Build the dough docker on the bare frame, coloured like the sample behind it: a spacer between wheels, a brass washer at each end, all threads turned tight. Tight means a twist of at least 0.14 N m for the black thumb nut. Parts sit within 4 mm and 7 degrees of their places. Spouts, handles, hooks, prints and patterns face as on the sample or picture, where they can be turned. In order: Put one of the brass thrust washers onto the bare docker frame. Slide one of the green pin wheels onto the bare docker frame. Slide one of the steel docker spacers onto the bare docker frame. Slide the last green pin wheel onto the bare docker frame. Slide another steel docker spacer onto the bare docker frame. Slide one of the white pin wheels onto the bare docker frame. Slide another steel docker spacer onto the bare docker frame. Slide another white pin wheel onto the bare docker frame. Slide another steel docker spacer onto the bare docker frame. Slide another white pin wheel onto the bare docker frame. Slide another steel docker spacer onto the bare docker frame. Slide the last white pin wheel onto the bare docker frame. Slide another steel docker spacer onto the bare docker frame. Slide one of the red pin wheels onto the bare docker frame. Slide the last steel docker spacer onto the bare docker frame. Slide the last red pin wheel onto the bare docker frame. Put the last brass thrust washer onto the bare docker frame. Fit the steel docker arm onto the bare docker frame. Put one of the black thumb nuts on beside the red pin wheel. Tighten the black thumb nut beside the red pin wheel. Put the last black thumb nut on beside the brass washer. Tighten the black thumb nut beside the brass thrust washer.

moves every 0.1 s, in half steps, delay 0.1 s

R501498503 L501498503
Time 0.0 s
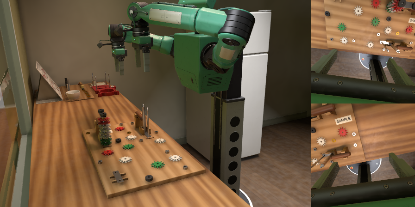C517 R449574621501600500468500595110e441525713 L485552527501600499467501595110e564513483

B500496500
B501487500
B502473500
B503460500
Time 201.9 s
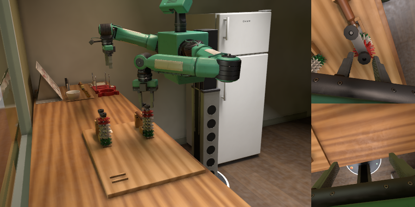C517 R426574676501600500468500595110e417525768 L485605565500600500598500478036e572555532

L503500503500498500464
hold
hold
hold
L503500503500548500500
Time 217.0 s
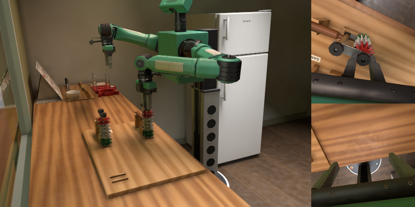C517 R426574676501600500468500595110e417525768 L485606566500600500539500408026e572556533

L501498503503622499500
L501498503503622499500e497496497
L501498503503622499500
L503498503503620499500
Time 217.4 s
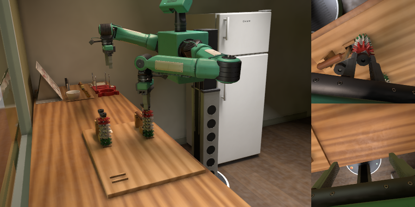C517 R426574676501600500468500595110e417525768 L485606566500600500454500411026e572556533

L503498503503620499500
L503498503503622499500
L503498503503622497500
L503498503503622497500
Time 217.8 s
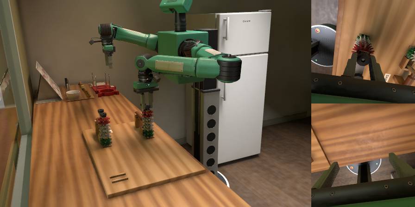C517 R426574676501600500468500595110e417525768 L485606566499600499402499478026e572556533

L503498503503620497500
L503498503503620497500
L503498503501622496500
L503498503501622498500
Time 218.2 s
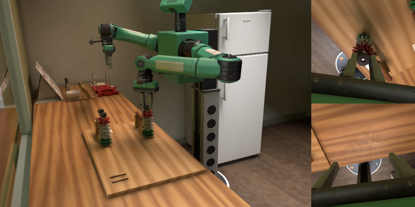C517 R426574676501600500468500595110e417525768 L485606566499600500420499560026e572556533

L503498503501622498500
L503498503501622498500
L501498503501614498500
L501498503501572498500
